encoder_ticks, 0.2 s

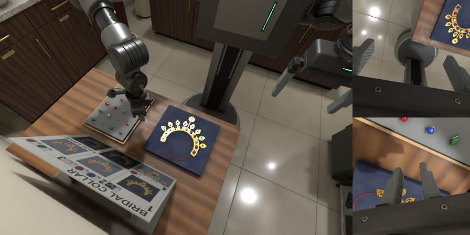R joints 104 32 -119 101 -66 7 35, 528 -259 84, 0 0 -100, -84 -54 0, 27. L joints 142 18 -122 97 -72 47 163, 500 180 383, 0 0 -100, 0 -100 0, 110. Torso joints 687. Base. Camera 826 -6 679, -49 -17 -85, -37 93 3
3228,2409,691,3199,1293,2132,2447,27,3660,2254,664,3154,1227,2578,3898,110,687,0,0,2048

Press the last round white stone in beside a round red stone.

3237,2473,663,3155,1296,2147,2300,27,3660,2253,664,3154,1227,2578,3898,110,687,0,0,2048
